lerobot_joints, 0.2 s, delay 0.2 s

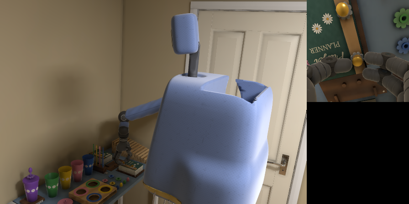R joints 68 55 -94 87 -67 -11 47, 730 -470 65, 0 1 -100, 29 96 1, 18, tips 0 -21 159, 15 20 160, -15 19 160. Torso joints 921. Base. Camera -346 992 1034, 48 -84 -26, -86 -51 6
{"j1.pos": 68.4, "j2.pos": 55.4, "j3.pos": -94.1, "j4.pos": 87.4, "j5.pos": -67.2, "j6.pos": -10.9, "j7.pos": 47.3, "grip.pos": 12, "thumb_x.pos": 0.0, "thumb_y.pos": -21.3, "thumb_z.pos": 158.8, "index_x.pos": 15.2, "index_y.pos": 19.9, "index_z.pos": 160.4, "middle_x.pos": -15.2, "middle_y.pos": 19.2, "middle_z.pos": 160.0, "t1.pos": 921.5, "forward.pos": 0.0, "left.pos": 0.0, "turn_left.pos": 0.0}

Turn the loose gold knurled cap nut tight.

{"j1.pos": 72.2, "j2.pos": 54.9, "j3.pos": -100.2, "j4.pos": 88.2, "j5.pos": -64.8, "j6.pos": -9.2, "j7.pos": 4.4, "grip.pos": 12, "thumb_x.pos": 0.0, "thumb_y.pos": -20.8, "thumb_z.pos": 158.1, "index_x.pos": 15.2, "index_y.pos": 20.3, "index_z.pos": 160.3, "middle_x.pos": -15.2, "middle_y.pos": 19.1, "middle_z.pos": 160.0, "t1.pos": 921.4, "forward.pos": 0.0, "left.pos": 0.1, "turn_left.pos": 0.0}
